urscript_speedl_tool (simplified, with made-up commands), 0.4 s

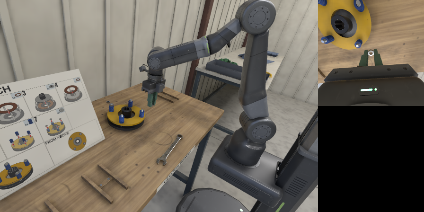R 22 428 775, 0 100 0, 64 0 77, 16. Base. Camera 536, 7 49 87, 99 -13 0

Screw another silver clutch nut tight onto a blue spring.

speedl(in_tool([0.045, -0.092, 0.009, 0.00, 0.01, -0.87]), a=5)
rq_move(254)
set_base([0.000, 0.000, 0.000])
